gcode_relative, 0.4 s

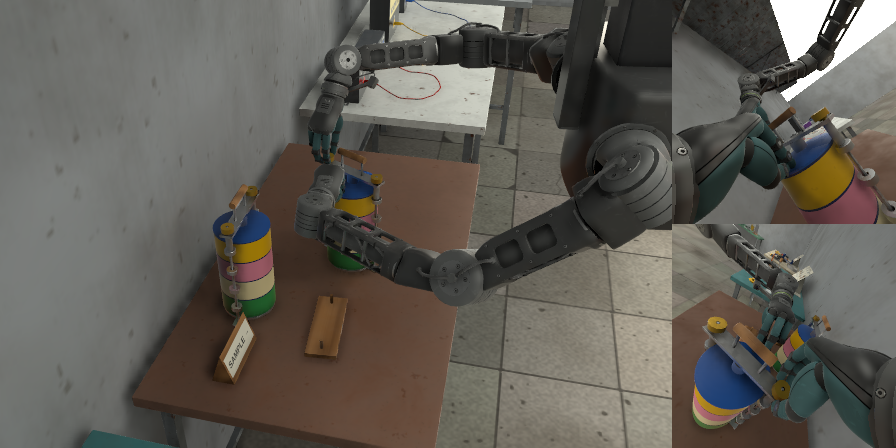R 569 -286 274, 0 0 -100, 39 92 0, 28, tips 14 25 124, 24 68 125, 6 69 125, -10 41 62. L 540 -188 235, -6 -68 -73, 7 73 -68, 0, tips 13 -46 120, 24 -49 125, 6 -54 127, -10 -41 63. Base. Camera 430 1193 1125, 7 -81 -58, -100 -8 -1

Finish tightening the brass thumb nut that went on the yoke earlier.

T1 G91 G1 X0.0 Y0.3 Z0.2 A0.3 B-0.1 C27.0 S28.3
T1 M100 (ring) 0.1 -1.2 3.0
